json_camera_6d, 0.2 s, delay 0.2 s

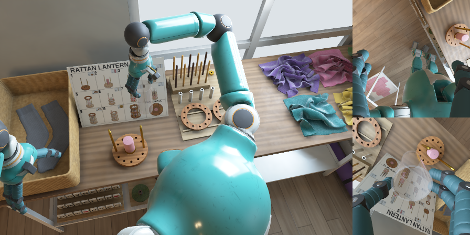R -117 -110 970, -3 52 85, -65 64 -41, 53, tips 0 -35 145, 12 35 147, -12 34 147. L -341 153 672, -3 52 86, 39 -78 49, 126, tips 0 75 145, 12 -74 147, -12 -74 147. Base. Camera 1162, 4 -52 -85
{"right": {"position": [-0.117, -0.110, 0.970], "rotation": [0.760, 0.564, -0.322, -0.649, 0.638, -0.414], "gripper": 0.053, "thumb": [0.000, -0.035, 0.145], "index": [0.012, 0.035, 0.147], "middle": [-0.012, 0.034, 0.147]}, "left": {"position": [-0.341, 0.153, 0.672], "rotation": [-0.919, -0.352, 0.176, 0.392, -0.781, 0.486], "gripper": 0.126, "thumb": [0.000, 0.075, 0.145], "index": [0.012, -0.074, 0.147], "middle": [-0.012, -0.074, 0.147]}, "base": [0.000, 0.000, 0.000]}

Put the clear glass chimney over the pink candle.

{"right": {"position": [-0.184, -0.053, 0.947], "rotation": [0.761, 0.565, -0.319, -0.648, 0.637, -0.418], "gripper": 0.038, "thumb": [0.000, -0.025, 0.143], "index": [0.012, 0.027, 0.146], "middle": [-0.012, 0.027, 0.146]}, "left": {"position": [-0.341, 0.154, 0.672], "rotation": [-0.919, -0.352, 0.177, 0.392, -0.781, 0.485], "gripper": 0.126, "thumb": [0.000, 0.075, 0.145], "index": [0.012, -0.074, 0.147], "middle": [-0.012, -0.074, 0.147]}, "base": [0.000, 0.000, 0.000]}
